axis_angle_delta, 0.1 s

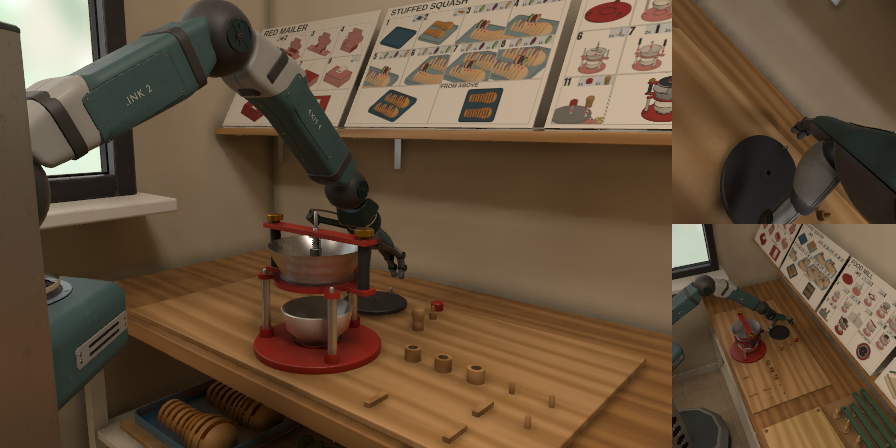R 620 -393 55, 0 0 -100, 81 -59 0, 96, tips 16 -31 111, 21 124 112, 4 125 113. Base. Camera -472 -366 382, 98 4 -18, 4 -100 0

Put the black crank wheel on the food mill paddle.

position: 0.0 0.1 -0.9; thumb: 0.0 0.0 0.1; index: 0.0 0.0 0.0; middle: 0.0 0.0 0.1
base: 0.0 0.0 0.0
